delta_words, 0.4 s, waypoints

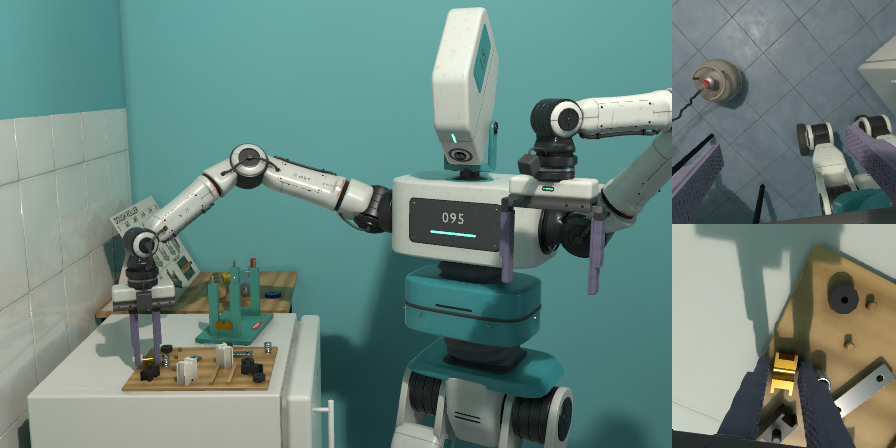R -420 578 1524, 0 100 0, 96 0 28, 30. L 340 309 1144, 0 100 0, -83 0 55, 128. Base. Camera 607, 0 18 98, 100 1 0

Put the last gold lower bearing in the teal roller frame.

R right 0 cw 1 close 30 L right 0 B499500500
